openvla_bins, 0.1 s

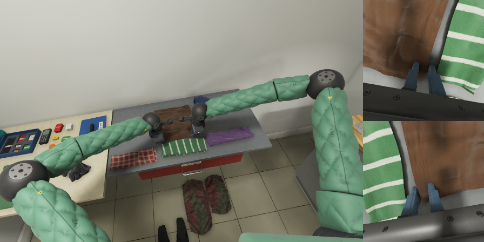R 71 73 1080, -10 57 81, -18 -81 55, 20. L -108 109 1067, 18 52 84, 22 81 -55, 20. Base. Camera 1645, -7 -65 -75

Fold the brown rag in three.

128 128 127 123 129 127 55 128 128 127 123 130 128 55 128 128 128
